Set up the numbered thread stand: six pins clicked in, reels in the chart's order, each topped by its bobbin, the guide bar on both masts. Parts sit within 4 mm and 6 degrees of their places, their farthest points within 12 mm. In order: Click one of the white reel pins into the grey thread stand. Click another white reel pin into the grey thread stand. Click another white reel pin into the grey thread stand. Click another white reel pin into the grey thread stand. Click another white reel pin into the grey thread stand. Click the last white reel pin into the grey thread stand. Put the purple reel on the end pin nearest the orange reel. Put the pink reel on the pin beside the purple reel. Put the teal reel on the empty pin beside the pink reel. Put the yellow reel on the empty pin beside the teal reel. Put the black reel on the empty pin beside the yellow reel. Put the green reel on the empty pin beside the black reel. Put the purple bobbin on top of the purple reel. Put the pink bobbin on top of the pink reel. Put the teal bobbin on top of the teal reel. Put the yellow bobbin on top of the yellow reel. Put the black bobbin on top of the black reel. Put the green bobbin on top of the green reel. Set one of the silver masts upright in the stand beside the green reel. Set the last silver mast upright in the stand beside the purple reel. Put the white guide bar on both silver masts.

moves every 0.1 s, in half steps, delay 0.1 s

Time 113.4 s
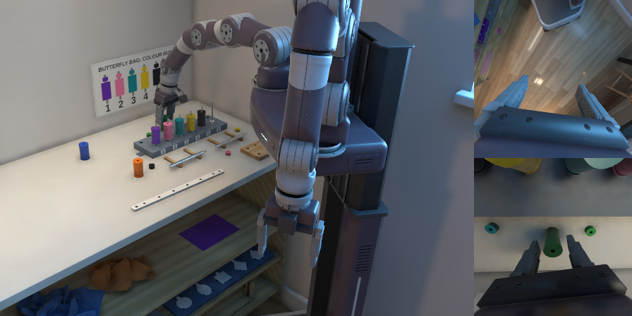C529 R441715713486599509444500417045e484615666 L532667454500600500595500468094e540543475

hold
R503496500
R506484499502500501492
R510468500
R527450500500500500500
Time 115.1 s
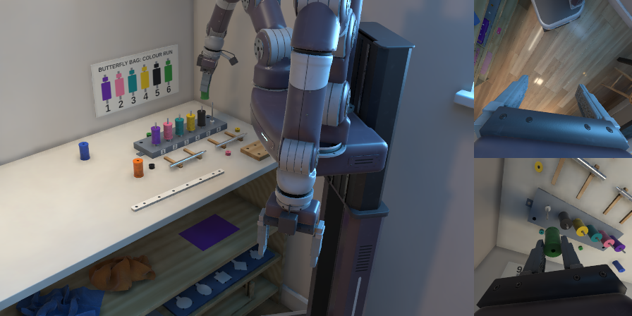C529 R481682716482598502486500401032e509575670 L533667454500600500595500468094e540543475

R519518501
R506518499
hold
hold
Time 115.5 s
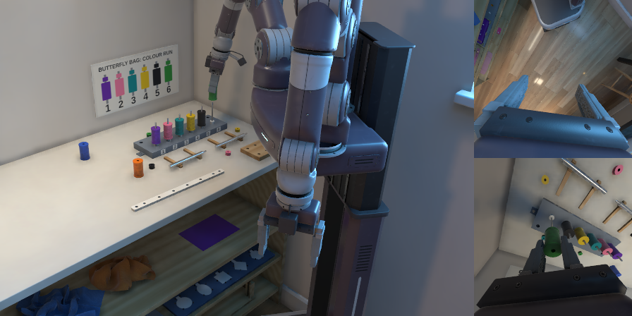C529 R487684716482598502489500401032e512575671 L533667454500600500595500468094e540543475

hold
R501498498
hold
R500504500
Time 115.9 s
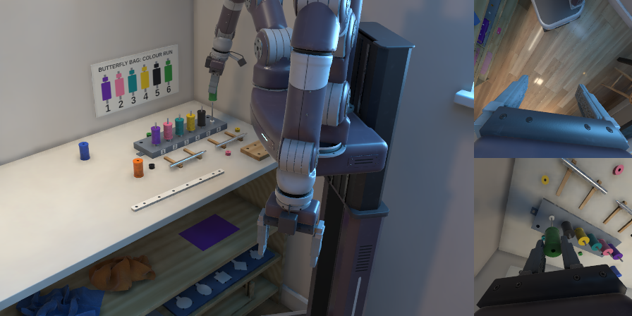C529 R487684716482598502489500401032e512575671 L533667454500600500595500468094e540543475

R498512499
R500520497
R500526497
R501538498
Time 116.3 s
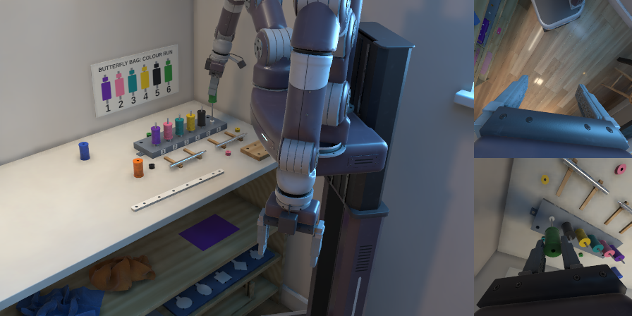C529 R487687716482598502489500401032e511577672 L533667454500600500595500468094e540543475

R500556500
R501568498
R500568500
R500552500
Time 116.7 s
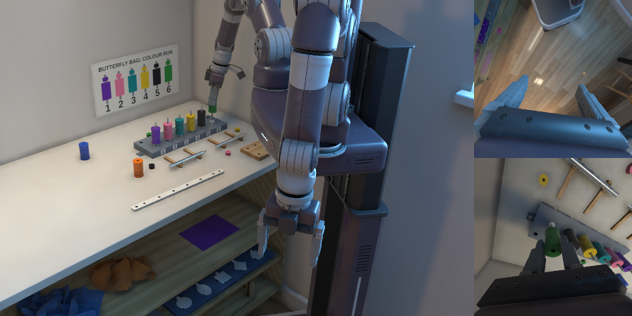C529 R487698716482598501489499401032e510587675 L533667454500600500595500468094e540543475

R500534497
R500516497
hold
hold
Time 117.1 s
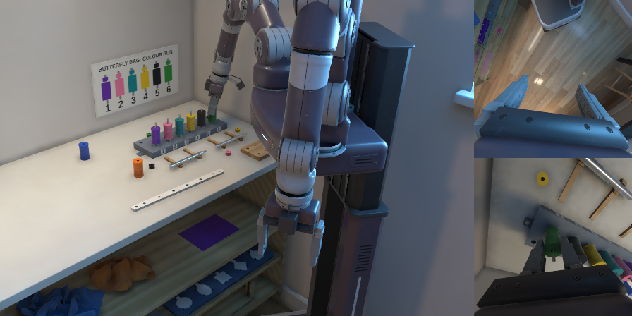C529 R487706716482598502489500401032e510594676 L533667454500600500595500468094e540543475

hold
R500500500500500500500
hold
hold
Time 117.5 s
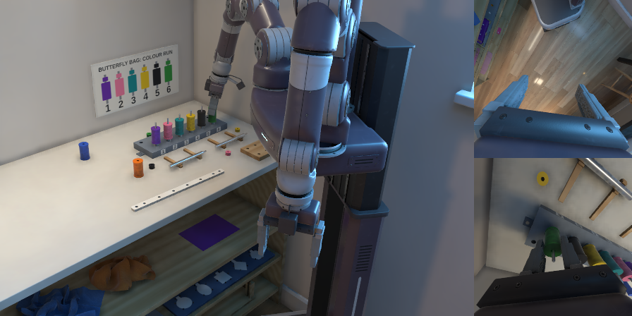C529 R487706716482598502489500401032e510594676 L533667454500600500595500468094e540543475

hold
R500498500
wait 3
R501498498500500500510
R501498498500500500509
hold
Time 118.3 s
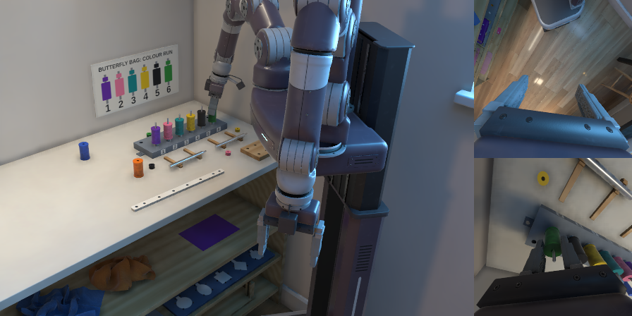C529 R487706716482598502489500401042e510594676 L533667454500600500595500468094e540543475

R500488497
R501474496
R512454491500504500500
R529436487498508499500
